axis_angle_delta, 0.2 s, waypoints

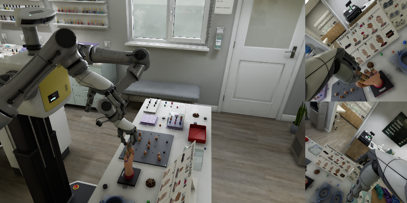R 514 -260 573, 0 0 -100, 100 0 0, 104, tips 9 -10 133, 25 112 135, 7 113 135, -11 113 131. L 493 -24 226, 0 4 -100, -100 1 0, 10, tips 16 -37 134, 26 -61 136, 7 -65 135, -11 -46 62. Base. Camera 811 -812 951, -20 85 -49, 97 24 1

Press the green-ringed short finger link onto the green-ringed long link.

right position: 0.0 0.0 0.0
left position: 0.0 0.0 -0.3; gripper: 0.0; thumb: 0.0 -0.6 -0.2; index: -0.1 0.2 0.0; middle: 0.0 0.3 -0.1; ring: 0.0 0.0 0.1
base: 0.0 0.0 0.0
